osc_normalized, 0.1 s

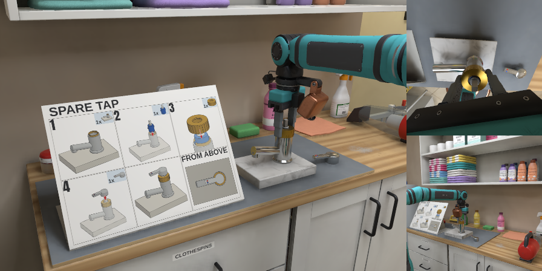R 541 -8 132, 0 0 -100, 35 -94 0, 52. Base. Camera -275 599 486, 86 -37 -35, -40 -92 0

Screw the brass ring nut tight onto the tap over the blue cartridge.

[0.002, -0.005, 0.001, 0.000, 0.000, 0.000, -0.28, 0.000, 0.000, 0.000]
